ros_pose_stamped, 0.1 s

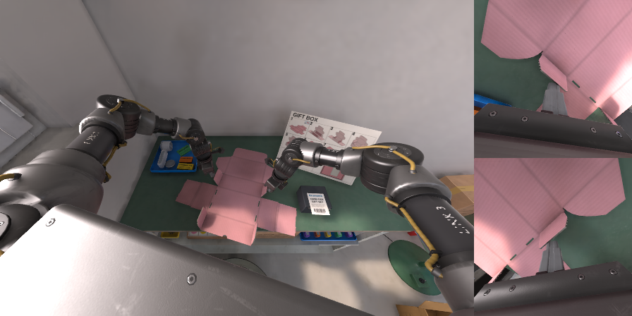R 520 -28 848, 0 14 -99, 87 -49 -7, 0. L 517 275 848, 0 -15 -99, -86 -50 7, 0. Base. Camera 122 22 1542, 60 18 -78, 29 -96 0
right_pose: {position: {x: 0.5196, y: -0.0278, z: 0.8479}, orientation: {x: -0.861, y: -0.503, z: -0.036, w: 0.063}}
right_gripper: {position: 0.0000}
left_pose: {position: {x: 0.5175, y: 0.2748, z: 0.8478}, orientation: {x: 0.866, y: -0.494, z: 0.039, w: 0.063}}
left_gripper: {position: 0.0000}
base: {forward: 0.0000, left: 0.0000, turn_left: 0.000}

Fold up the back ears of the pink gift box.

right_pose: {position: {x: 0.5196, y: 0.0002, z: 0.8407}, orientation: {x: -0.860, y: -0.502, z: -0.043, w: 0.075}}
right_gripper: {position: 0.0005}
left_pose: {position: {x: 0.5178, y: 0.2471, z: 0.8405}, orientation: {x: 0.865, y: -0.494, z: 0.046, w: 0.077}}
left_gripper: {position: 0.0001}
